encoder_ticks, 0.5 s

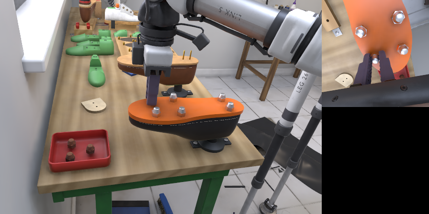R joints -26 99 80 95 81 99 137, 729 -195 129, 0 0 -100, 45 89 0, 15. Torso joints 589. Camera 998 188 395, -52 -67 -53, -82 56 10
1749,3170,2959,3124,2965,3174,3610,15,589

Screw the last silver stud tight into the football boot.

1750,3163,2953,3125,2971,3181,3904,30,590
